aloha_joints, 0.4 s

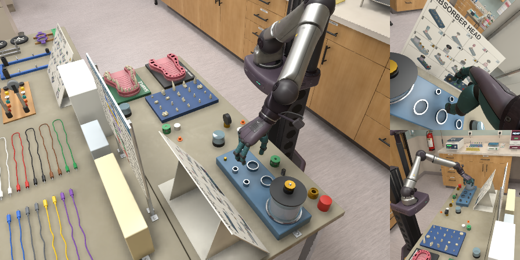R joints -89 47 -43 81 0 38 56, 411 496 175, -1 0 -100, 99 12 -1, 61, tips 14 9 124, 24 84 125, 6 84 125, -10 40 66, -22 40 59. Torso joints 677. Base. Camera 793 1079 923, -23 -70 -67, -94 35 -5
[-1.561, 0.817, -0.751, 1.419, 0.005, 0.663, 0.982, 0.63, 0.014, 0.009, 0.124, 0.024, 0.084, 0.125, 0.006, 0.084, 0.125, -0.010, 0.040, 0.066, -0.022, 0.040, 0.059, 0.677, 0.000, 0.000, 0.000]

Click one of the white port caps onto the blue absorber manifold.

[-1.568, 0.833, -0.901, 1.616, 0.059, 0.646, 1.139, 0.63, 0.014, 0.009, 0.124, 0.024, 0.084, 0.125, 0.006, 0.085, 0.125, -0.010, 0.040, 0.066, -0.022, 0.040, 0.059, 0.678, 0.000, 0.000, -0.001]
